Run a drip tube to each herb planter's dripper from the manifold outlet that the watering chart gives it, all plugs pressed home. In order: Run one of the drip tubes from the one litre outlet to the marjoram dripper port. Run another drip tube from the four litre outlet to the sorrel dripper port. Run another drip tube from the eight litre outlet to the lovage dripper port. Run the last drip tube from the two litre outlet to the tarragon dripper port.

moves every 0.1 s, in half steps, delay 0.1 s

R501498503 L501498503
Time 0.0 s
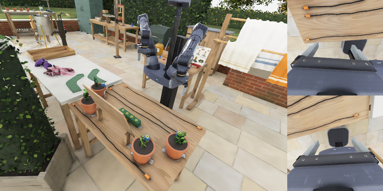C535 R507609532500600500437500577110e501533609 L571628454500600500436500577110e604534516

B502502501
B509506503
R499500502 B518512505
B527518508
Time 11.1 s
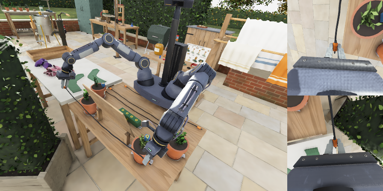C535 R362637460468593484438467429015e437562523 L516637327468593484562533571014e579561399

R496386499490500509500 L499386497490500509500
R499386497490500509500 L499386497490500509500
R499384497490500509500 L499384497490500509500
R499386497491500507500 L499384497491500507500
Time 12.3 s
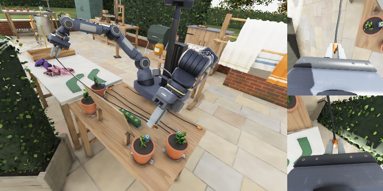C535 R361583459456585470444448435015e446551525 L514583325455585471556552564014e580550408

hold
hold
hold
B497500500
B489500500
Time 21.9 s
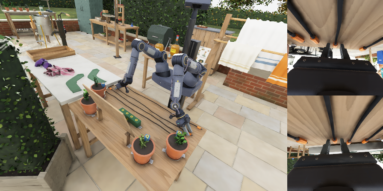C535 R445688544448570548433500426033e494574537 L601688409552571452568500573032e568576471

L502502501
hold
R502502501498500499468 L502502501500500500468
hold
hold
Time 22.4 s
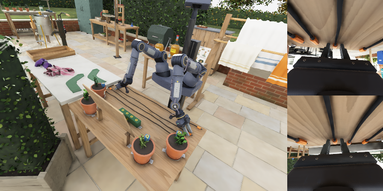C535 R445688544447571548433500426033e494574537 L601688409552570452568500573032e568576471

hold
hold
hold
hold
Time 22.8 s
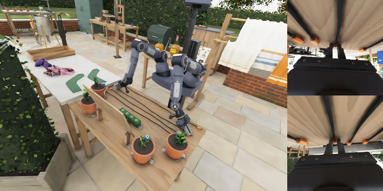C535 R445688545447570548432500426014e494574537 L600688409552570452568500573014e568576471

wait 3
R504492495 L499492504
R508480490 L495480507
R516460480496502499500 L487460506500498506500
R524446470491504497500 L479446505500494511500
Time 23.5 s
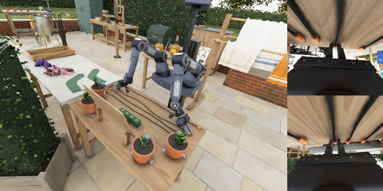C535 R447685542448571547432499426014e496570538 L599685410551571452568501574014e570572472

R528438457486508493500 L471440502500488517500
R530440447480510491500 L469440497500484523500
R531444439476512491500 L469444493501480528500
R531448437474514490500 L470446489500478530500
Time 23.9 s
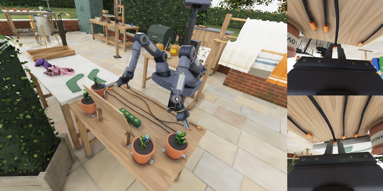C535 R452673531455580540427493432014e499559545 L593673409544579457559511580014e581559472

R529448436472514490500 L470448489499478532500
R529448436470514489500 L470448489499478532500
R531448437471514487500 L468448488499480532500
R532448435472514488500 L468448488499480532500
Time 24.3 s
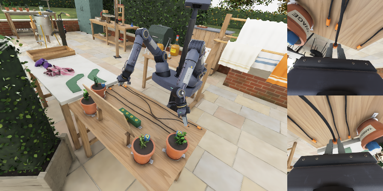C535 R459662518465590526420486442014e501552552 L586662407532587463541522588014e593550472

R532448435472514490500 L468446488499478532500
R530448434472514490500 L468446488501478532500
R531446432470514489500 L465446485500478534500
R533450431470514489500 L463450485499478532500
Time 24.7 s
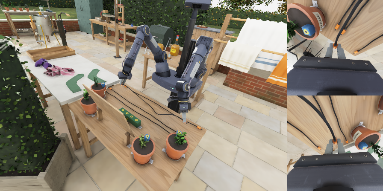C535 R465651504474596510413481454014e503548557 L579651404516593467521529593014e604545472

R537460426472514490500 L454456479499478532500
R542472419472512488500 L447464477499480532500
R545484412472512488500 L437472469499480532500
R551494406470514489500 L428478463499478533500
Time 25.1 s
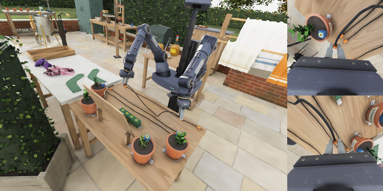C535 R473645487482598493408480466014e504548556 L568643399500595468500532595014e607545471

R553500400470514489500 L423484459500478534500
R554500403470514489500 L423484459499480532500
R553500400470514489500 L421482459499478532500
R552498402472514490500 L423482461499478532500
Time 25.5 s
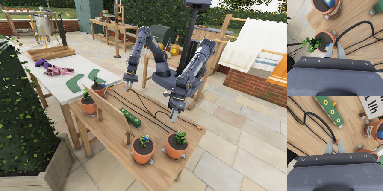C535 R484645466487596474404482480014e505551549 L551640390484593467477529593014e603550466

R555498401472512490500 L421482459499478533500
R554498405470512489500 L423482459499480533500
R552498402470514489500 L423482459499478533500
R549500405472514490500 L425482460499478532500
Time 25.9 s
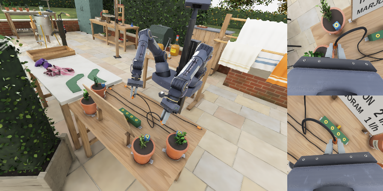C535 R494645445491590456401487493014e509555539 L535637381468587463457522588014e599557461

R548506409472514490500 L429486461499480532500
R542518419472514490500 L436492464499480532500
R527538442471512492500 L453502472498480529500
R512556462473510492500 L469512480499482527500
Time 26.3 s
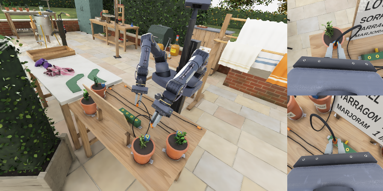C535 R503649427492580441400493505014e513561530 L522636373456579457441510580014e594565457

R500570481477510492500 L485520488497484525500
R496572494481508493500 L494524494499486521500
R495552502487506495500 L499518497499492515500
R494534504492504497500 L500512500499494508500
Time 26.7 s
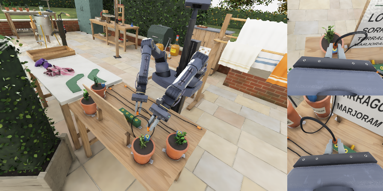C535 R503662424492572431401499510014e514567525 L519640371450572452433502574014e594567456

R497518503 L501506503
R499512504 L499506504
R501504503 L499504502
hold
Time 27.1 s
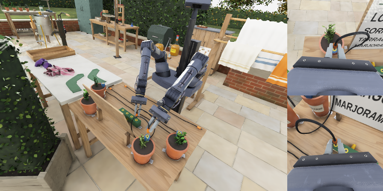C535 R502666424492571430401500512014e514571523 L519642370449571451431501573014e595568455

L501498503
R501500503
hold
hold
hold
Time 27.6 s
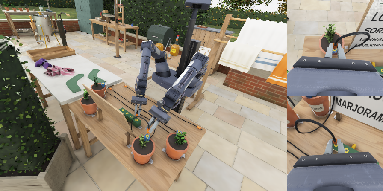C535 R502666424492571430401500512014e514571523 L519642370449571451431501573014e595568455

hold
hold
R499496504
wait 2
R501500503
hold
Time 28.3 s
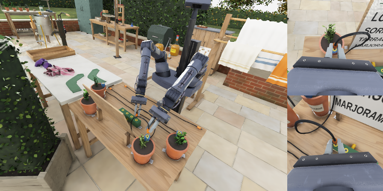C535 R502666424492571430401500512014e514571523 L519642370449571451431501573014e595568455

hold
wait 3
R501504503 L501504504
R501512503 L501512504
R500520500 L499522502
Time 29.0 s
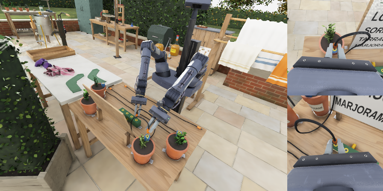C535 R502668425492571430401500511014e514571522 L519644371449571451431501573014e594569455

R498522499 L500524500
R499520502 L499522502
R499516502 L501516503
R499512502 L501510503
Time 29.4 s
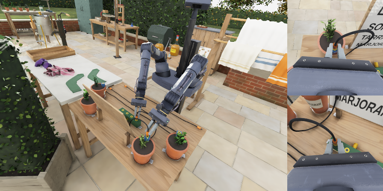C535 R502672424492571430401500511014e514574521 L519648370449571451431501573014e594571454

R499508502 L501508503
R499506502
hold
hold
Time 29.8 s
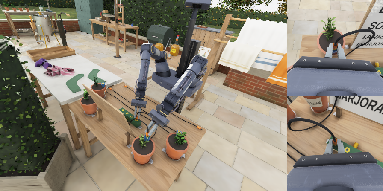C535 R502673424492571430401500512014e514575520 L519649370449570451431500573014e594572453

R501512503 L501512503
R501520503 L501520503
R501526503 L501526503
R501526503 L501528503
R501528503 L501528503
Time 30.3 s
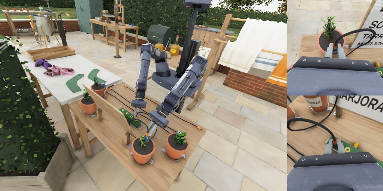C535 R502674424491570429401500512014e514577519 L519650370448569450431501573014e594573453

hold
R501512503 L501512503
R501504503 L501506503
L501504503
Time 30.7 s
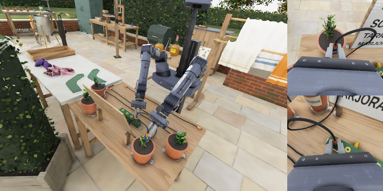C535 R502675424492570429401500512014e514577519 L519651370448570450431500573014e594573452

hold
hold
R501500503 L501500503
R501496503 L501496503
hold
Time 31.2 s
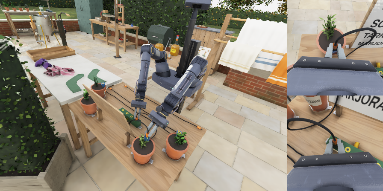C535 R502675424492571430401500512014e514577520 L519651370449570451431500573014e594573453

L501496503500500500500
hold
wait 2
R501496503500500500518 L501496503500500500518
hold
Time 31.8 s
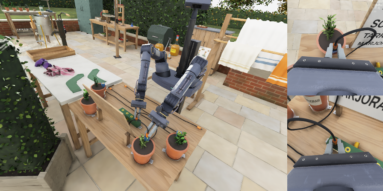C535 R502675424492571430401500512014e514576520 L519651370449571451431500573014e594573453

hold
hold
hold
hold
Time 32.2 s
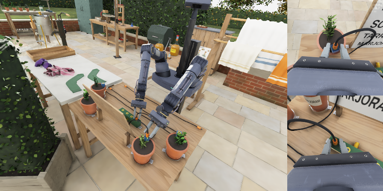C535 R502675424492571430401500512032e514576520 L519651370449571451431500573032e594573453

hold
hold
R500492511 L505490508
R501480522 L514478516
R503460537 L528460529
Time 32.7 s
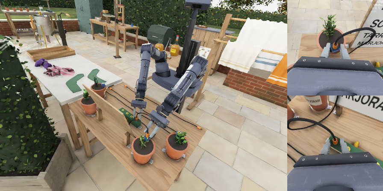C535 R502673426492571430401500512032e514574521 L520649371449571451431500573032e595570453

R508448554 L539446540
R508434567 L550434550
R508434573501498503508 L556434556499502496508
R507440575506494506500 L562444565501506492500
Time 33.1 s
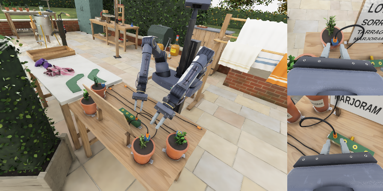C535 R503663436492571430401500512032e515563527 L528639379449570451431500573032e602559458

R508452573510492508500 L567460573501510485500
R505466568515488512500 L573480582500512481500
R505476563518484515500 L573494586502514477500
R504482561520482516500 L575502587503516475500
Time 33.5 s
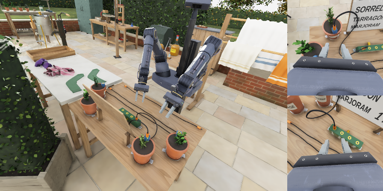C535 R505653452491576436400490503040e518548540 L544632397454577455438508578040e614542471

R503482563520482516500 L577502587501518473500
R497486563520484516500 L571506579501518473500
R488490562521482518500e488482538 L561510567502518471500
R474500561523482519500e477492534 L546520544503518469500
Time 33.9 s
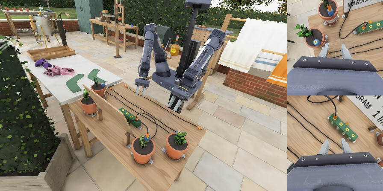C535 R504650465489584447403479487040e517543549 L559633412464585461451518585040e622535481

R459510562523482519500e473500528 L529526525503520469500
R446516561523480519500e470504523 L516532508501520468500
R440518559525478520500e472506520 L509532499501520468500
R436520560525478520500 L506534496501520468500
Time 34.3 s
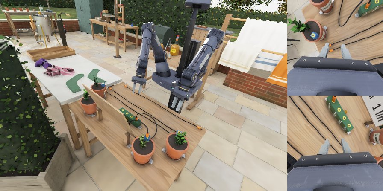C535 R494653478483590460410470469040e511543555 L563640415478592466469527591040e616536480

R438520560525480520500 L506534494501520468500e447520483
R438518560523480519500 L507534492501520468500e446522485
R438518560524480521500 L507534492501520468500e449526484
R435520562524480521500 L507534492501520468500e450528484
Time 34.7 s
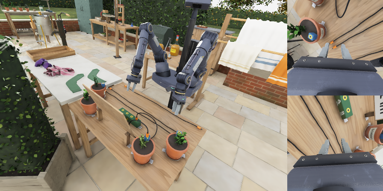C535 R480658490475593473421465450040e508544557 L564647413495595469490531595040e606541477

R438518559524480521500 L507532492501520468500
R436518560525478520500 L507532492501522468500
R436518560525478520500 L507532492501520468500
R433518561524480521500 L509532493501520468500
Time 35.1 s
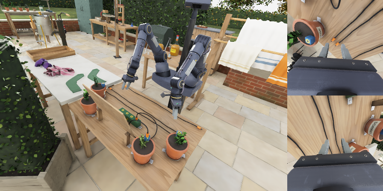C535 R467662502465593485435465432040e505546557 L566654411513594469511530595040e596547474

R436516560524480521500 L507532492501520468500
R436516560524478521500 L507532492501522468500
R436516560524478521500 L506530489501522468500
R436516560524480521500 L506530489501520468500
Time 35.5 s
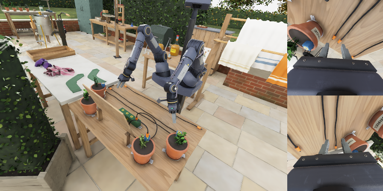C535 R453665515453588494452469418040e505548554 L567661409529590467532524592040e586554473

R437514558524480521500 L508530490501520468500
R435516555524480521500 L508532490501520468500
R436518553524478521500 L509532488501522468500
R436522543522480521500 L512536485500520470500
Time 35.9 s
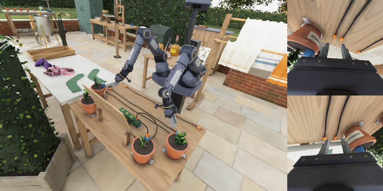C535 R439669526441581501469479407040e503553548 L568668406543582462550514586040e577563471

R438528531523480519500 L517538483502520471500
R444534514521482518500 L522540480501516475500
R454536503516486514500 L525538479499514478500
R469526497511490510500 L518528485498510487500
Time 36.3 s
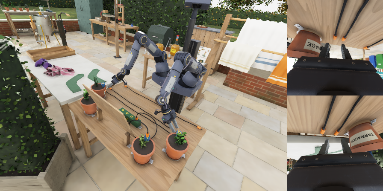C535 R427676530432573505483490402040e498563542 L572676402553573457561503579040e571574470

R482516496506494506500 L512518491501506492500
R494508498 L508510496
R500508500 L504508499
L502506501
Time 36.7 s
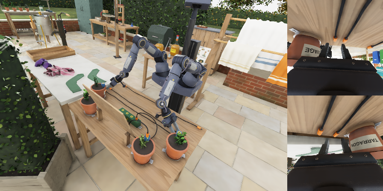C535 R425679529430571505486493401040e496567541 L573680401555571456563500577040e570577469

R500502500
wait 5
R504498501
hold
hold
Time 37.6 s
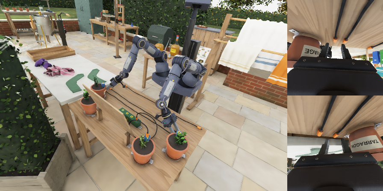C535 R425680529430571505486493401040e496567541 L573680401555571456563500577040e570578469

hold
R496504501499498502492 L507504498500502500492
R488510498 L511510493
R476520496497500501500 L517520487
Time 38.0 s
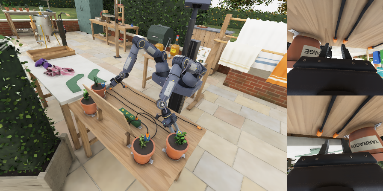C535 R424681529429570504487492401034e495568541 L574681400554571455564500577040e570578468

R470524495496500501500 L521526484
R475526497 L517528487
R485526499497498501500 L513526492
R494520498 L505520498
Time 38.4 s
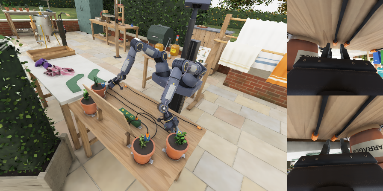C535 R418687528429570502487490401032e491574541 L578687397554571455564500577032e570583465

R499512502 L504512499
L502506501
hold
hold
R502502501498502499468 L500500500500500500468
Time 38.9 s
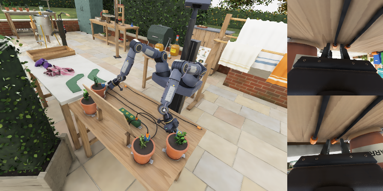C535 R418688528428570502488490401032e490576541 L578688397554571455564500577032e570584465

hold
hold
hold
L503500503
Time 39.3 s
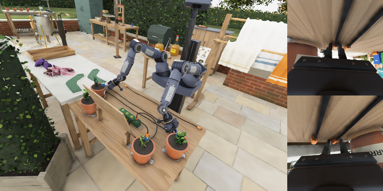C535 R418688528428570502487489401015e490576541 L577688397554571455564500577014e570585465

hold
hold
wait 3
R501500504501498498510
hold
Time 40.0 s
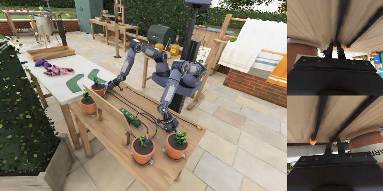C535 R418688528429570502487489402015e490576541 L577688397554571455564500577014e569584465

hold
hold
R497498503
R492498504
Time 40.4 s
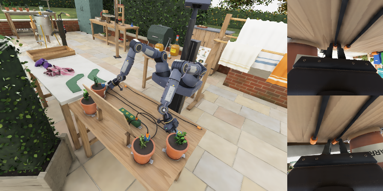C535 R418688528429571501487489401025e490576541 L578688397554571455564500577014e570584465

R495500502
R501502503
R504502501500500500497
R502502501500500500496
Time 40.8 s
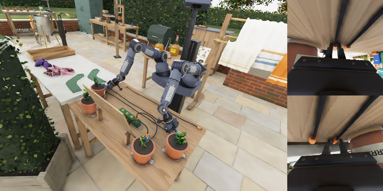C535 R417688528429570501487489401025e490576541 L578688397554571455564500577014e570584465

R502502501500500500509
R502502501500500500490
R502502501500500500490
R502502501500500500490
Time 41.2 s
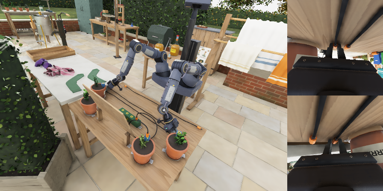C535 R417688528429570502487489401022e490576541 L578688397554571455564500577014e569584465

R503502503500500500490
R503502503500500500490
R501502503500500500493
R501500503500500500492
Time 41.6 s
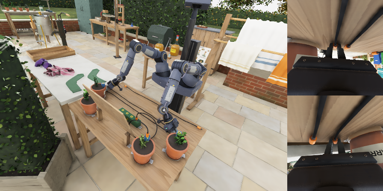C535 R417688528429570502487489401015e490576541 L578688397554571455564500577014e570584465

R501500503501500498492
hold
R501500503500500500500
hold
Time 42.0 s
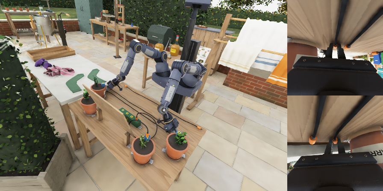C535 R417688528429570502487490401015e490576541 L578688397554571455564500577014e570584465

hold
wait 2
R508490503 L501490504
R514478503 L497478509
R521460501496504499500 L489460517501498504500
